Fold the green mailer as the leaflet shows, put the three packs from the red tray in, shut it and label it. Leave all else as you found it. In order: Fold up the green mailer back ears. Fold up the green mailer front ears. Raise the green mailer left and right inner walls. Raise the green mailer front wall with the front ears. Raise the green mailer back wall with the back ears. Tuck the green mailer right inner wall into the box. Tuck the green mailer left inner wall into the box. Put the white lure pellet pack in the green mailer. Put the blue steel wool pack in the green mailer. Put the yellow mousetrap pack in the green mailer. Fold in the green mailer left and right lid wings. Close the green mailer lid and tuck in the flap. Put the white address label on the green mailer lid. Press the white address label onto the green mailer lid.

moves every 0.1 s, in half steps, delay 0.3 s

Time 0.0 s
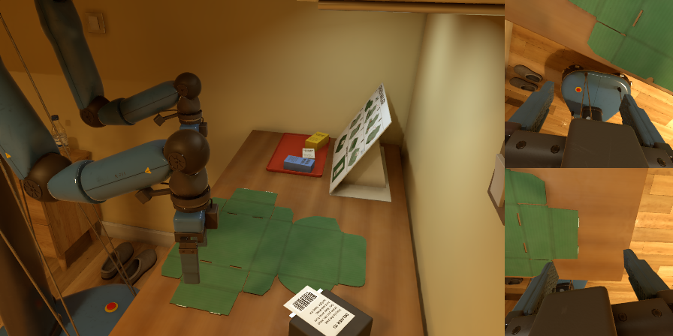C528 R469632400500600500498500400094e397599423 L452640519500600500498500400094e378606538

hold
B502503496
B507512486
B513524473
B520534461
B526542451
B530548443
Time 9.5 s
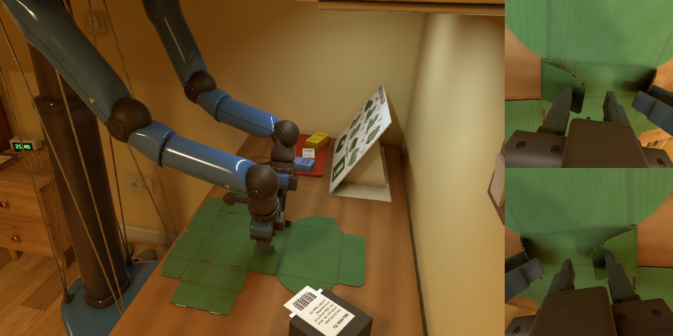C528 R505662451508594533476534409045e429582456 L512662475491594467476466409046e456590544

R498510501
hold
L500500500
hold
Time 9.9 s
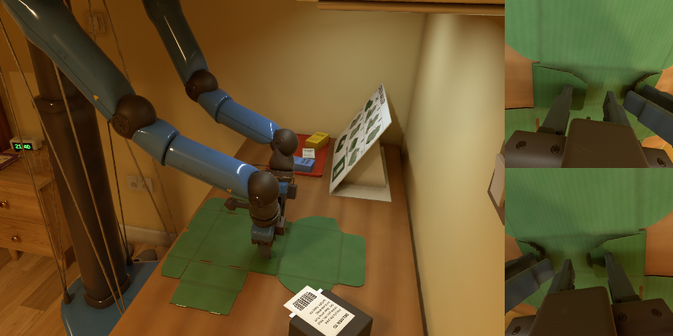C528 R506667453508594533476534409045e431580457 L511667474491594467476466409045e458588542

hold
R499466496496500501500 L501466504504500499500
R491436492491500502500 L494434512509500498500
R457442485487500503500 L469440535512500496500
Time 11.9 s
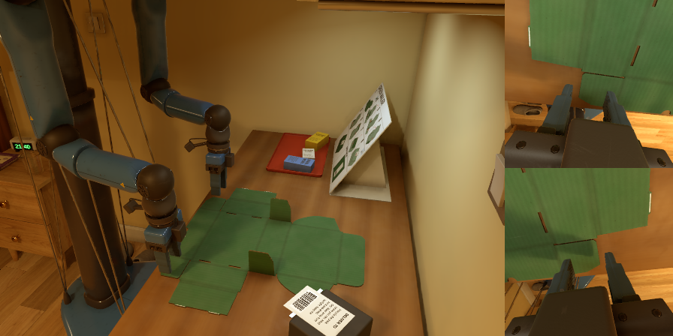C528 R448664435502600508474509404045e379602473 L470664518498600491475491404046e414602579

R498530507 L493528495
R499532506 L496532495
R501526504 L499526496
R500516503 L500516497
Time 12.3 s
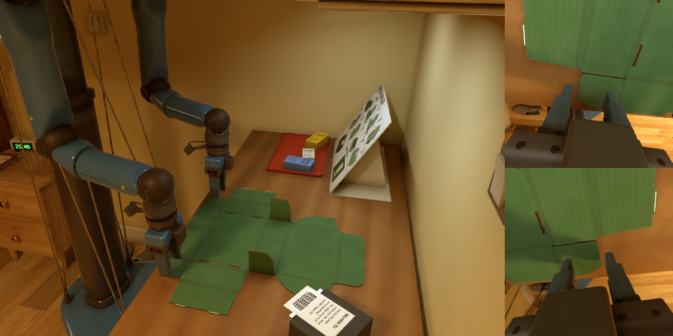C528 R447666436502600508474509404045e379602473 L469666518498600491475491404046e414602579

R502506506 L498506494
R502502512 L496502488
R503500513 L496500488
R502500509 L499498493
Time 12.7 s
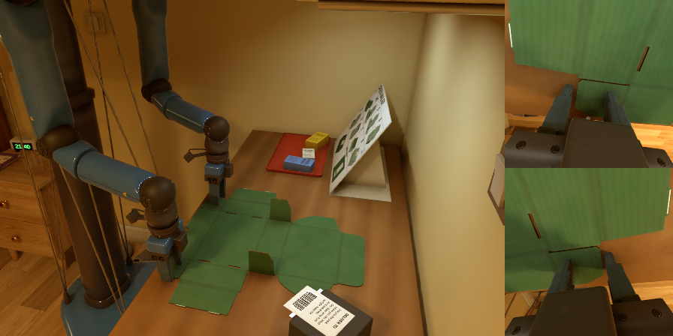C528 R447672437502600508474508404045e379602473 L468672517498600492475491404046e415602579

R502494506 L499492493
R501486507 L499486493
R500480510 L498478491
R500476513 L497472487
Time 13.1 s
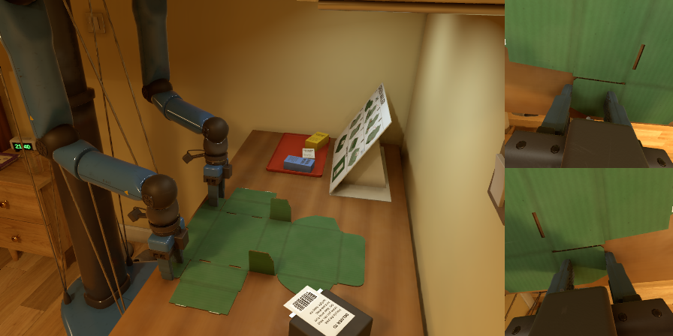C528 R448672438502600508474508404046e378602473 L468672515498600492475492404047e416602578

R504472517 L496470483
R505472522 L495470478
R500488510 L498484488
R496510488 L503506510
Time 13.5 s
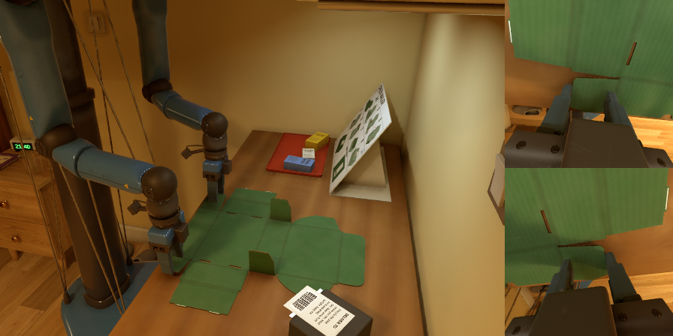C528 R448667439502600507474507404046e378602474 L468667514498600493475493404047e416602578

R495528481 L506526521
R496538485 L504540515
R499532498 L500534503
R502514512 L497514490
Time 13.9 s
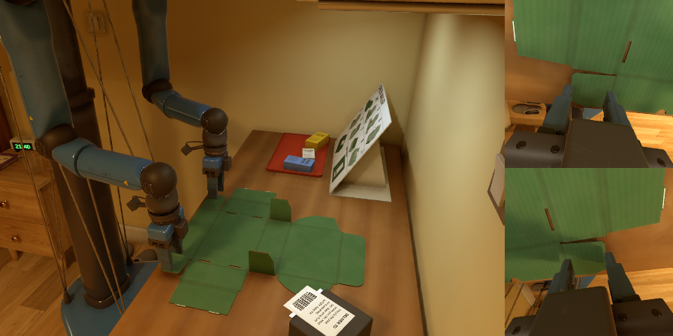C528 R448666438502600508474508404045e377602474 L468666515498600492475492404046e416602578

R503494516 L496494485
R503478513 L497478487
R504472517 L496470480
R506472523 L496468475
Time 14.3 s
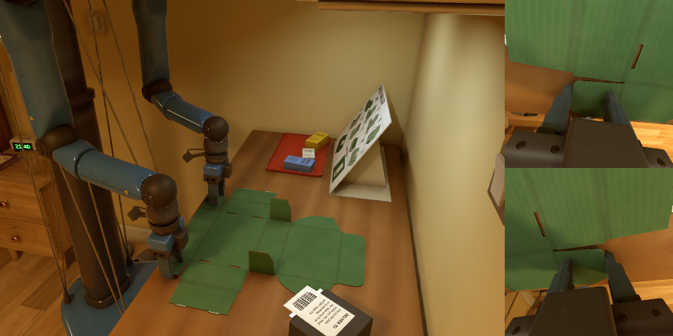C528 R448671438502600508474508404046e378602473 L468671515498600492475492404047e416602578

R505474529 L495470471
R507478531 L494474467
R508484532 L492480465
R509482527 L492482471
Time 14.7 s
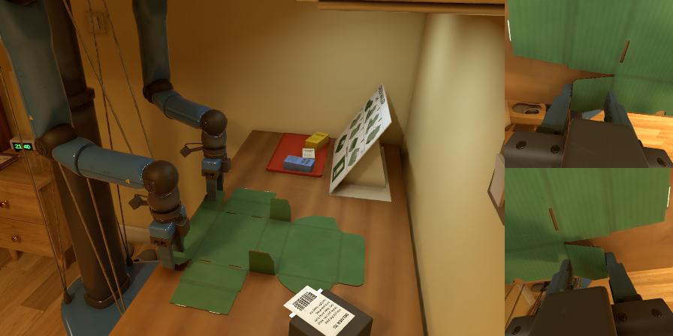C528 R448664441502600506474507404047e377602474 L467665513498600493475493403048e417602578

R506484526506500498500 L493484472494500502500
R507488528513500497500 L493488472487500503500
R507492531517500496500 L492492471483500504500
R508492532519500495500 L491492469481500505500
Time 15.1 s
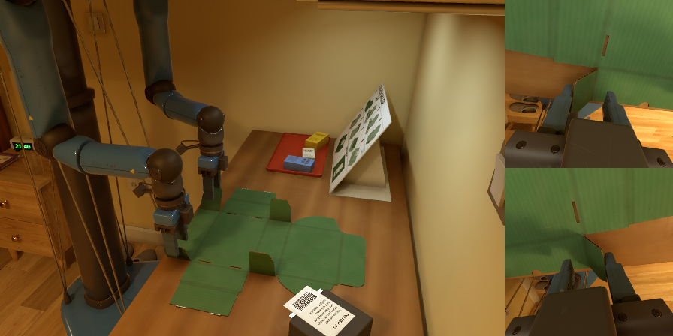C528 R450660447502600508474509404045e376602475 L465660506498600492475491404046e419602575

R509492534519500495500 L492492465481500505500
R508494532518500493500 L494494467483500504500
R508500532516500495500 L492500468484500505500
R508508532515500496500 L491508469485500504500
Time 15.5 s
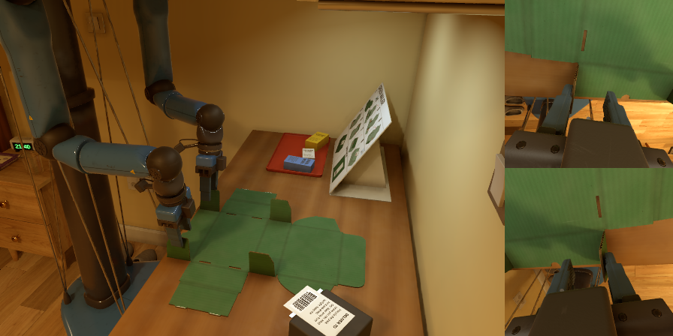C528 R452658454505598521475522406045e376602475 L464658499495598479475478406046e419602575

R508514529510500497500 L492514471490500503500
R506520526 L493520475
R506524523 L495524478
R505526519 L496526483
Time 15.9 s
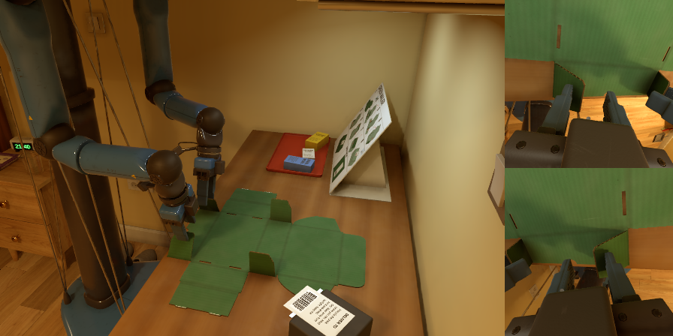C528 R454659461509594532476533409045e376602475 L462659492492594468476467409046e419602575

R502524512 L497524487
R499520506 L498520494
R498512501 L498512501
R500504500
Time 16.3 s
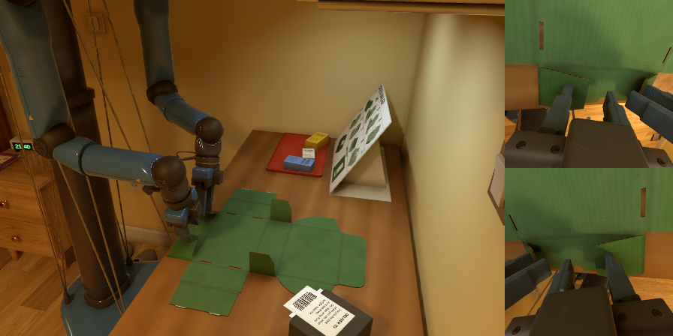C528 R455664466509594533476534409045e375602475 L461664488491594467476466409045e421602572

hold
L500502500
hold
hold
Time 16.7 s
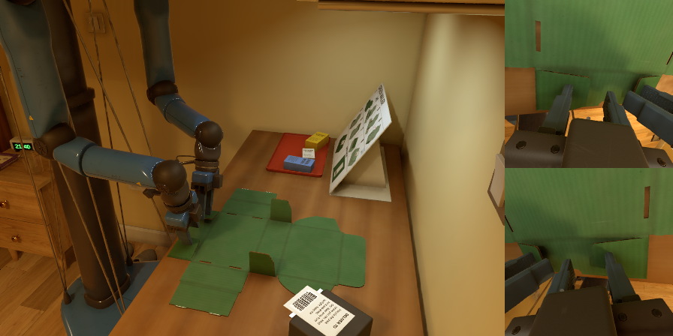C528 R455667466509594533476534409045e375602475 L460667487491594467476466409045e421602572

R502496499 L500494500
R501470494497500503500 L501468502503500497500
R504442486493500503500 L508442504507500497500
R528442465487500503500 L541444513513500497500
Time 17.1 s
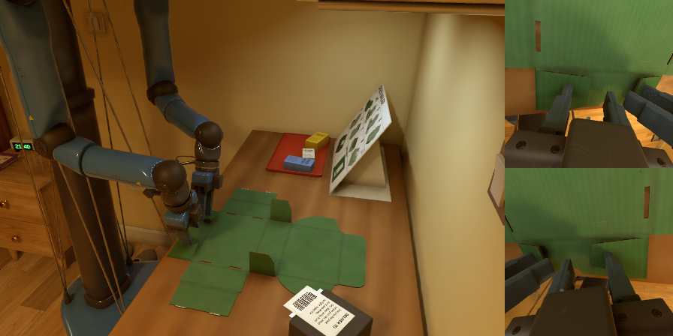C528 R455667466509594533476534409045e375602475 L460667487491594467476466409046e421602572

R553460439484500503500 L579460524516500497500
R565492414484498505500 L598490539517500496500
R562520401482500507500 L601520555519500495500
R546538398483500504500 L590538566517500496500
